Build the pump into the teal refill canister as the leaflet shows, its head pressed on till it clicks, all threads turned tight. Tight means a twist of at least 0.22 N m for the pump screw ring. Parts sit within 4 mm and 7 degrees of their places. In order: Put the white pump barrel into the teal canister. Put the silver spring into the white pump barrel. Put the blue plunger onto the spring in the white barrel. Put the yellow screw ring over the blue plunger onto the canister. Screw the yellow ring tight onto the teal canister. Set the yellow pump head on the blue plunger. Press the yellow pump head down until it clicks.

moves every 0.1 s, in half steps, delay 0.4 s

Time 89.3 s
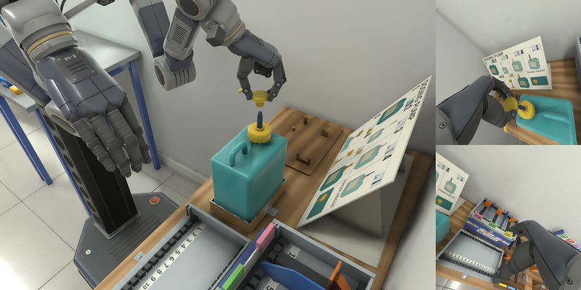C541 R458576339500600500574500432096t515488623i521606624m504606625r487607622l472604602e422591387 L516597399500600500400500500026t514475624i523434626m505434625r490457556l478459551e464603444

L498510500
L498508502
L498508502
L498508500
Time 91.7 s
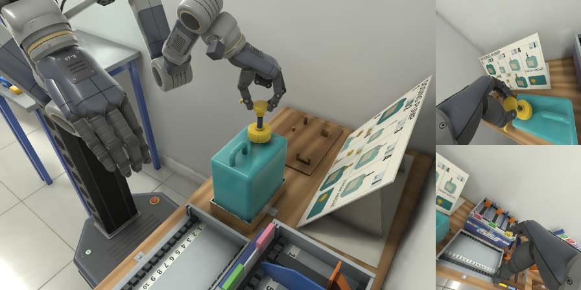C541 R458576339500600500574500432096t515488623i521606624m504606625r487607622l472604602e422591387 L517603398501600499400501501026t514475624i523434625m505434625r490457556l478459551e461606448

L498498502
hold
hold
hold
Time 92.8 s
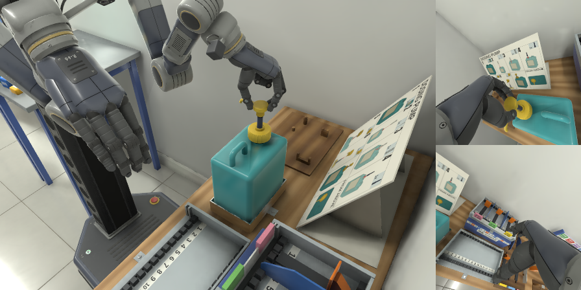C541 R458576339500600500574500432096t515488623i521606624m504606625r487607622l472604602e422591387 L517602398501600499400501501027t514475624i524434626m505434625r490457556l478459551e461606448

L494474501m501492500r500502504l500501503
L488476503t501503500m501496500r500501503l501502506
L480486502500498500500m501499500r500501506
L474496504t500499500l500500503
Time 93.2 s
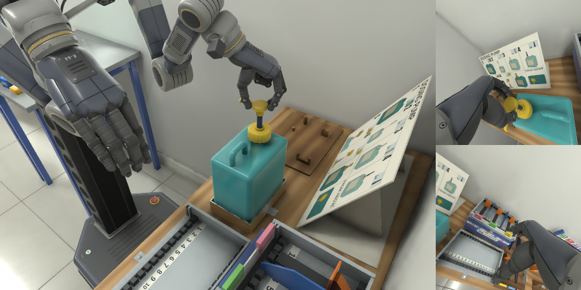C541 R458576339500600500574500432096t515488623i521606624m504606625r487607622l472604602e422591387 L517601398500600499400500501034t514479624i523430626m505430625r490457556l478459551e462605446

L472502504t500499500r500501505l500500503
L474502502r500500502l500500502
L484500502r500500502
Ll501500501
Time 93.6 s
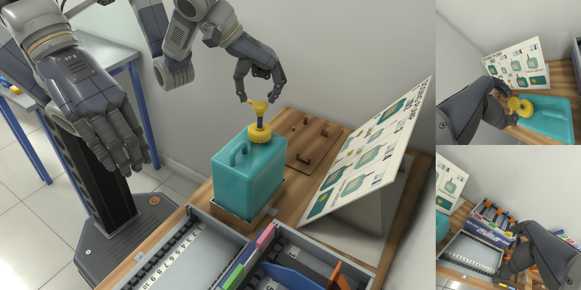C541 R458576339500600500574500432096t515488623i521606624m504606625r487607622l472604602e422591387 L514597398500600499400500501043t515483624i524425626m506424625r490459561l479461556e463604445

hold
Ll500500501
L498500500
L496504501
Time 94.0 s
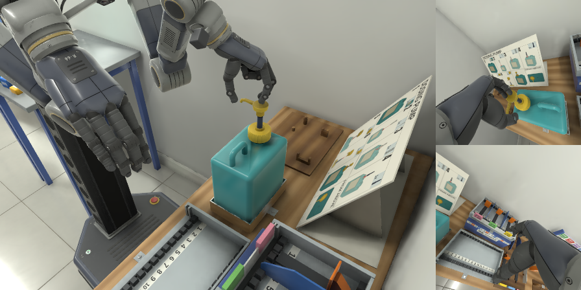C541 R458576339500600500574500432096t515488623i521606624m504606625r487607622l472604602e422591387 L510597399500600499400500500042t515482624i524425626m506424625r490460565l478461559e461605445

L496508501498502498500
L496508501
L498510500
L498510500
L498514500
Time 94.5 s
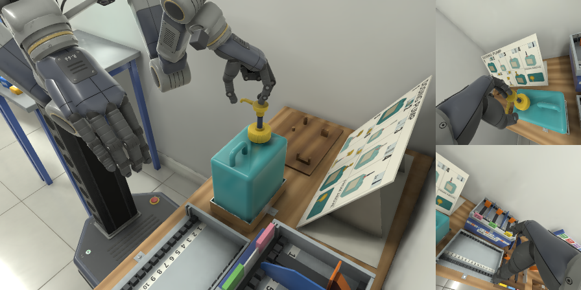C541 R458576339500600500574500432096t515488623i521606624m504606625r487607622l472604602e422591387 L509598399501600498400501501042t515482624i524425626m506424625r490460566l478461560e460606446

L498518500i500499500m500499501
L498522502
L498526502i500498500m501498501
L498530502
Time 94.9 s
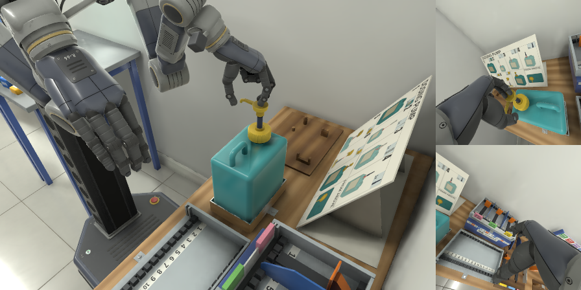C541 R458575340500600500574500432096t515488623i521606624m504606625r487607622l472604602e422591387 L509599399502600497400502501042t515482624i524425625m506425625r490460566l478461560e459606447

L498532502i501497501m501496502
L498536502
L498540502i501496501
L498538502m501496503
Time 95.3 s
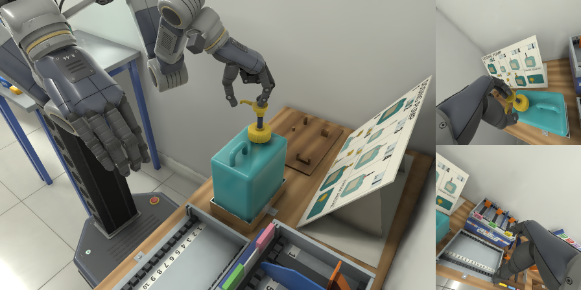C541 R457576340500600500574500432096t515488623i521606624m504606625r487607622l472604602e422591387 L509600398504600497400504501041t515482624i523426625m506426624r490460566l478461560e459607448

L497542503m500495503
L502502500500500500500i500496501
R504502499 L504500499i500496502m500494504
Li500499500m500497502
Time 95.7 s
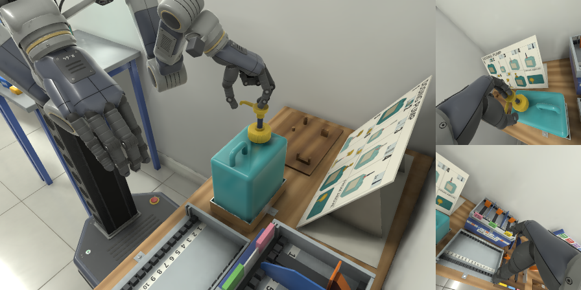C541 R457576340500600500574500432096t515488623i521606624m504606625r487607622l472604602e422591387 L510601398505600496400505501041t515482624i524426625m506426624r490460566l478461560e458608449

Li500502500m500500501
Lm501499500
Li500502500
Lm501500500
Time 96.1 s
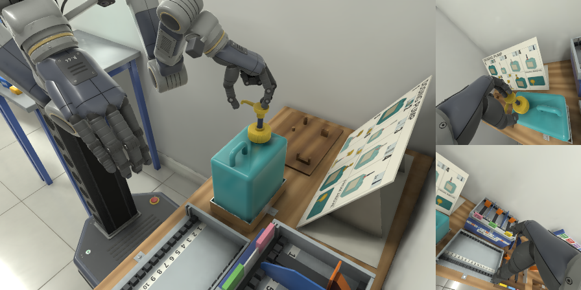C541 R458576339500600500574500432096t515488623i521606624m504606625r487607622l472604602e422592387 L511601398507600496400507501045t515482624i524421626m506423626r490460566l478461560e458608449

hold
L500496502501500504500m500500501
L502486502
L513484503501500504500m499500500
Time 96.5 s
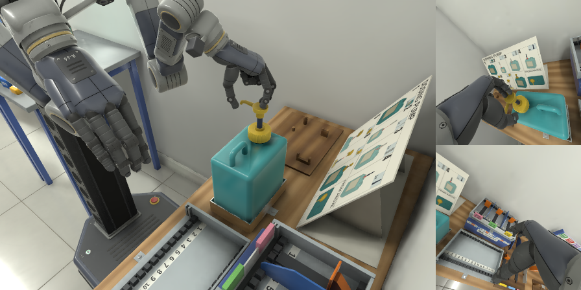C541 R458576339500600500574500432096t515488623i521606624m504606625r487607622l472604602e422592387 L510601398506600496400506501044t515482624i524424626m507423625r490460566l478461560e458608449

L521490503504500507500m499501499
L523500503504500509500m500501499
L521506503504500507500
L513512503
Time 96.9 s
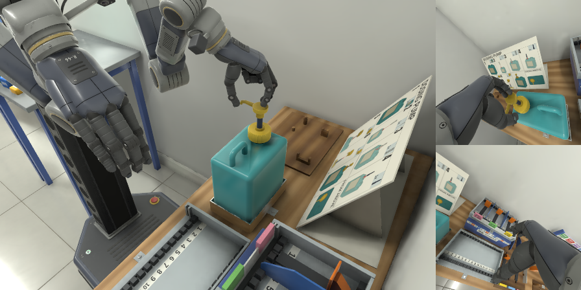C541 R458576339500600500574500432096t515488623i521606624m504606625r487607622l472604602e422592387 L512599398504600497400504501043t515482624i524424626m507423626r490460566l478461560e460606447

L502516502
L498518502
L498516500
L498512500
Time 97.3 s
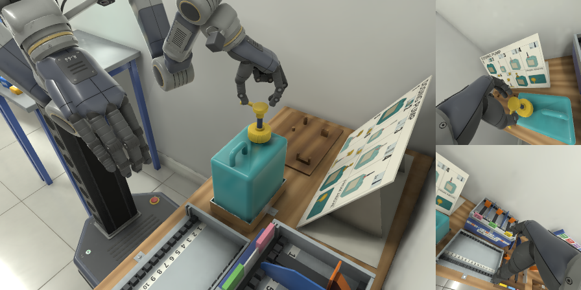C541 R458576339500600500574500432096t515488623i521606624m504606625r487607622l472604602e422592387 L516600399498600500400498501043t515482624i524424626m506424625r490460566l478461560e462604445

hold
hold
hold
Lt500495500i500506500m500505500
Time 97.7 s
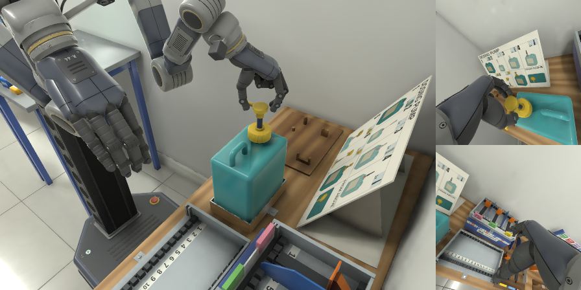C541 R458576339500600500574500432096t515488623i521606624m504606625r487607622l472604602e422592387 L516604399498600500400498501043t515482624i524424626m507424625r490460566l478461560e461606448

hold
L498498502i500506500m500505500
Lt500496500i500506500m500505500
Lt500496500i500506500m500505500
Lt500501500i500501500m500505500
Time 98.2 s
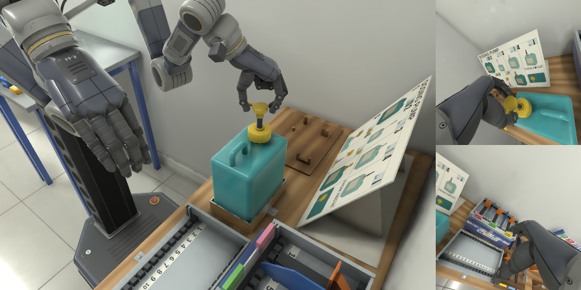C541 R458576339500600500574500432096t515488623i521606624m504606625r487607622l472604602e422592387 L516604399498600500400498501037t515480624i524428626m507427625r490460566l478461560e461606448

Lt500497499i499503499m500501499
Lt501489497i499506498m500503498r500500498l501500498
Lt501485497i499507498m500504498r500500497
Lr500500497l501500497
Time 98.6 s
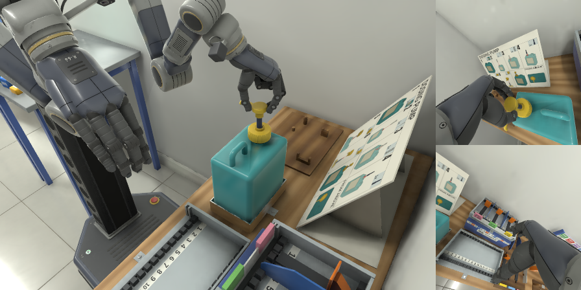C541 R458576339500600500574500432096t515488623i521606624m504606625r487607622l472604602e422592387 L516604399499600500400499501029t515477625i524433626m507432625r490460566l478461560e461606448

Lm499505499r500500497
Li499507498r500500497l501500497
Li499508498r500500497
Lt501487497r500500497l500500498
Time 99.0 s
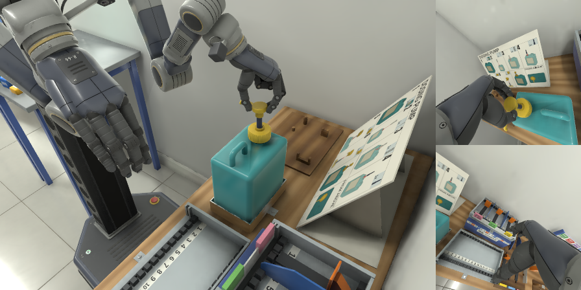C541 R458576339500600500574500432096t515488623i521606624m504606625r487607622l472604602e422592387 L516604399499600500400499501028t515476624i524434625m507433625r490460563l479461557e461606448

Lm500506498r500500497l500500498
L498496500500496500500t501486497l500500498
L498492500500490500500r500499498l500499498
L498492498502488498500
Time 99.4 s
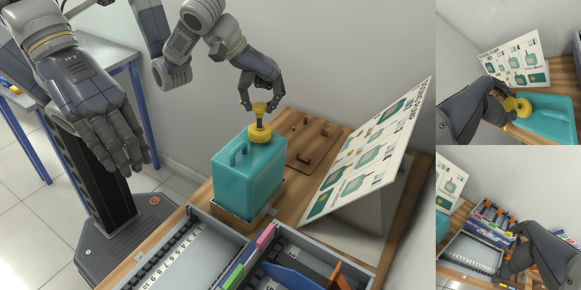C541 R458576339500600500574500432096t515488623i521606624m504606625r487607622l472604602e422592387 L516604399499600500400499501027t515476624i524434625m506433625r490460560l480461555e461606448

Lt501484496i498509497m500507497l500499499
L498494500i498510497r499499499l500499499
hold
Lr499499499l500499499
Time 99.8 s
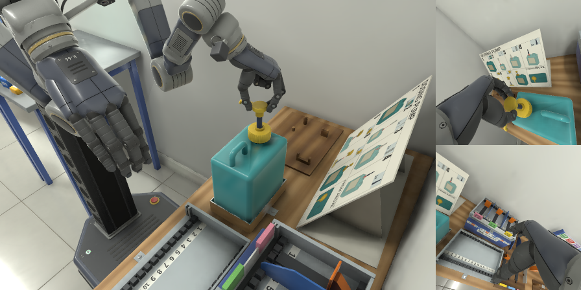C541 R458576339500600500574500432096t515488623i521606624m504606625r487607622l472604602e422592387 L516603399499600500400499495027t515476624i524434626m506433625r491459557l479460552e461605446

Lt501490498i499506499m500504499r500499500
L498498500t500498500i500501500m500501500r501500500l500501500
Lt500501500i500499500m500499500l500501501
L497502503t500502500i500498500m500498500r500501500
Lt500503500i500497500m500496500
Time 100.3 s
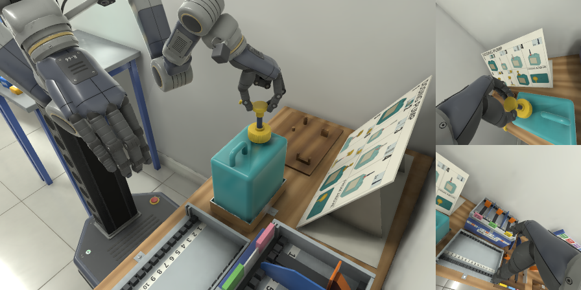C541 R458576339500600500574500432096t515488623i521606624m504606625r487607622l472604602e422592387 L516603398499600501400499494027t515476624i524433626m506433625r490458556l478458551e461605446

Lt500506500i500493500m500494500r500501502l501500501
L498492500t500510500i500487500m500489500r500502503l500500503
L498474500r500501505l500501503
L495454503m500494500l501501505
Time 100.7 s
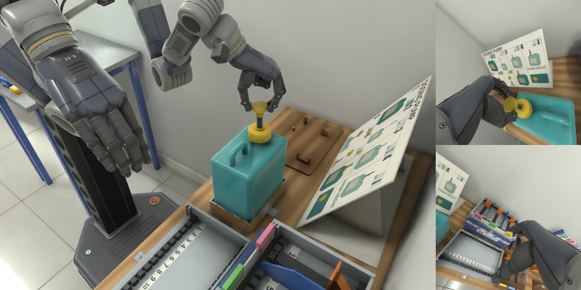C541 R458576339500600500574500432096t515488623i521606624m504606625r487607622l472604602e422592387 L516603398500600500400500494033t514478624i524431626m506430625r490459557l478459552e461605446

L487438505500502500500l501501504e510474465
L481428506500506500500r500500502l501501504e479470443
L473432506500508500500r500500502l500500502e450468431
L467446508500508500500r500500502e445470441
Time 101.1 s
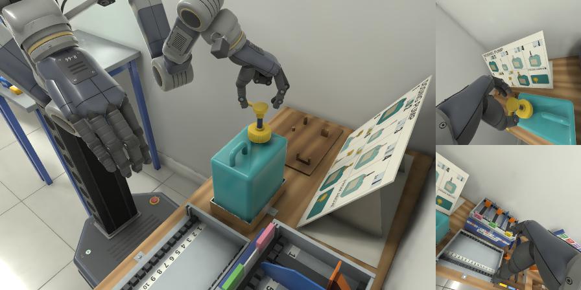C541 R458576339500600500574500432096t515488623i521606624m504606625r487607622l472604602e422592387 L516598399500600500400500494054t514488624i524418626m506419625r490460561l478460555e463603444

L473460508r500500502l500500501e460476458
L483474508500504500500e475480473
L493488504e489490486
Lr500499501
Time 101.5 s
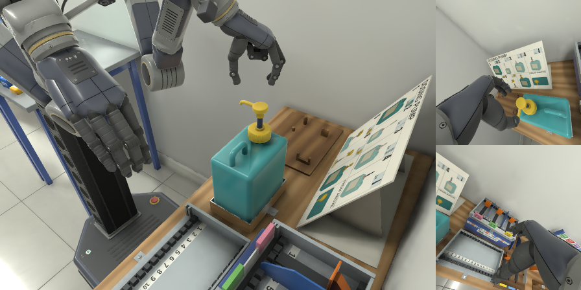C541 R458576339500600500574500432096t515488623i521606624m504606625r487607622l472604602e422592387 L511584400499600500400499500055t514489624i524418626m506418625r490460564l479461559e455596431

hold
hold
L498498502
hold
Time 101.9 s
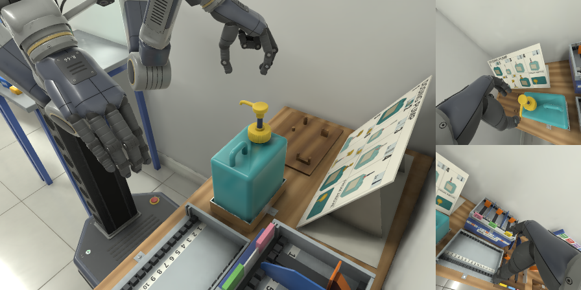C541 R458576339500600500574500432096t515488623i521606624m504606625r487607622l472604602e422592387 L509581400499600500400499502055t514489624i524418626m506418625r491460565l479461560e451594427

hold
hold
hold
hold
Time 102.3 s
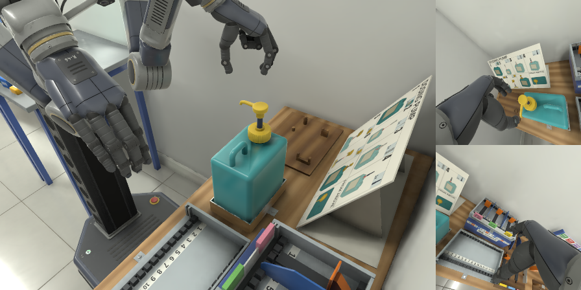C541 R458576339500600500574500432096t515488623i521606624m504606625r487607622l472604602e422592387 L509581400499600500400499501055t514489624i524418626m506418625r491460566l479461560e451594428

hold
hold
hold
hold
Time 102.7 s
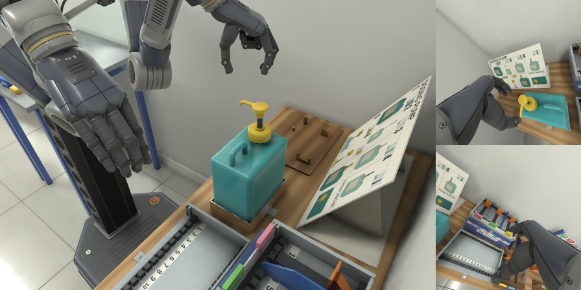C541 R458576339500600500574500432096t515488623i521606624m504606625r487607622l472604602e422592387 L509581400499600500400499501055t514489624i524418626m506418625r491460566l479461560e451594428

done
